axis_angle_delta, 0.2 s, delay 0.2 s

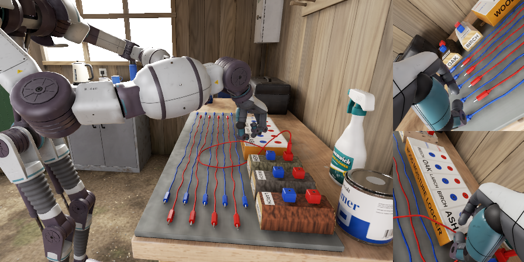R 855 -140 90, 3 -2 -100, 76 65 0, 7, tips 24 39 133, 26 77 135, 9 54 92. L 641 391 78, 9 25 -96, -100 0 -9, 3, tips 24 -41 133, 27 -76 136, 8 -54 93. Base. Camera 741 -882 377, -9 94 -33, 100 9 0

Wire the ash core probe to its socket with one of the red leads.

right position: -0.1 0.3 -2.2; rotation: 0.64 0.77 0.00 2.1; gripper: 0.4; thumb: 0.0 0.0 0.0; index: 0.0 -0.1 0.1; middle: 0.0 0.0 0.1
left position: 0.0 0.0 0.0; gripper: 0.3; thumb: 0.0 0.0 0.0; index: 0.0 -0.1 0.0; middle: 0.0 0.0 0.0
base: 0.0 0.0 0.0
